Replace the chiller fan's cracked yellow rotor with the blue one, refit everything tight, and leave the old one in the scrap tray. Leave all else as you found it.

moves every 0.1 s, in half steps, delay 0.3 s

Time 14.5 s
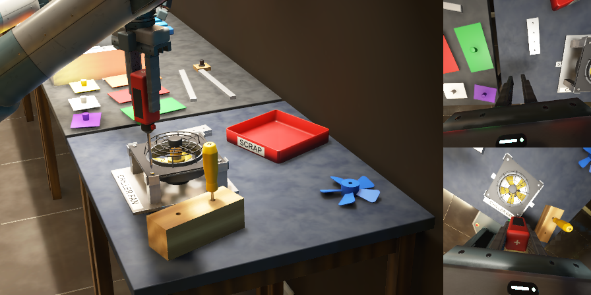C525 R458639597500600499574500432042e472553515 L440667690500600499546499411022e372609740

hold
R499496497
R500496496 L500496496
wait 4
R497504498
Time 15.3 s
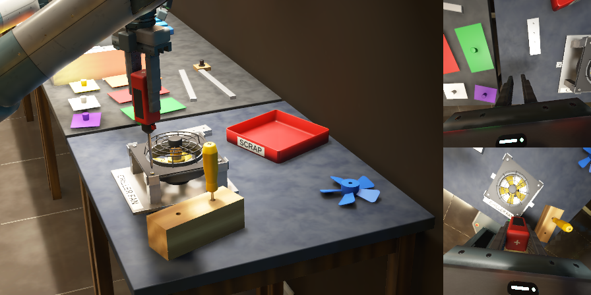C525 R459639597500600499574500432042e472553515 L440667690500600500546500411022e372609740

R498510496
R498514496
R499514497
hold
hold
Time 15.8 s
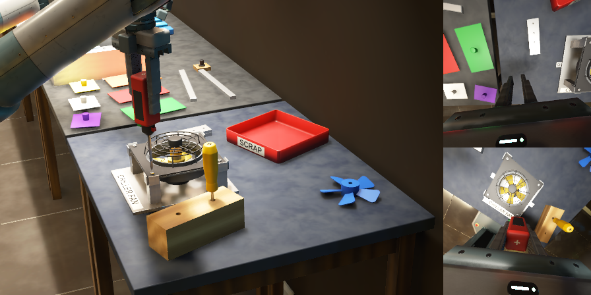C525 R459641597500600499574499432042e472553515 L441667690500600500546500411022e372609740

hold
R498508499e502502501
R498512499e503504502
R498514499e504506500
R499516497e507510500
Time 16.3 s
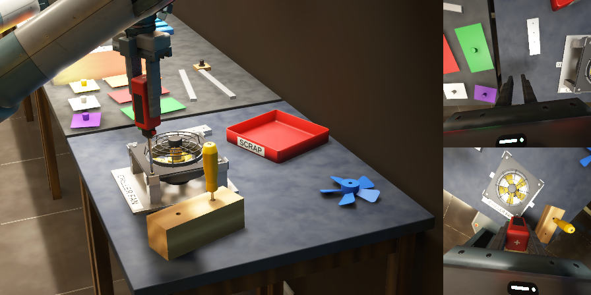C525 R459642597500600499574499432042e473554516 L440667690500600500546500411022e372609740

R499516497e508512498
Re508512498
hold
hold
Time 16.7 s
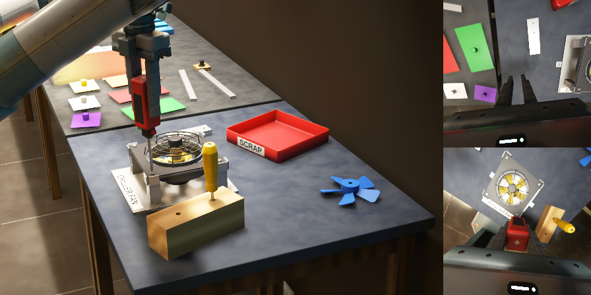C525 R458642597501600499574499432042e473553516 L440667690500600500546500411022e372609740

hold
hold
hold
R499516497
